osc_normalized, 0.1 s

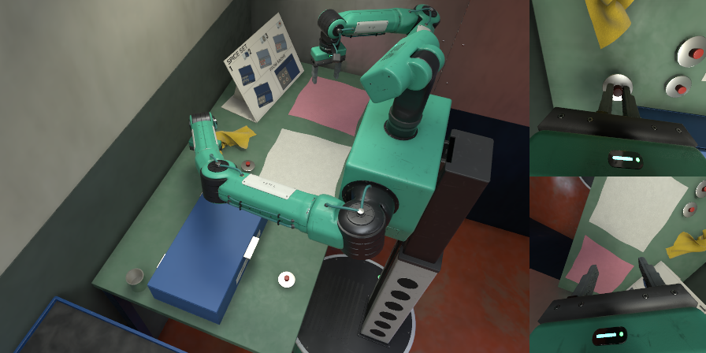R 342 -404 1180, -1 1 -100, 76 65 -1, 73. L 681 -87 912, 0 0 -100, -100 -1 0, 16. Base. Camera 84 794 2135, 24 -57 -78, -93 -37 -1

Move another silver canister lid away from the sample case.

[0.000, 0.000, 0.000, 0.000, 0.000, 0.000, -0.32, -0.106, -0.015, -0.017, 0.000, 0.000, 0.000, 0.81, 0.000, 0.000, 0.000]
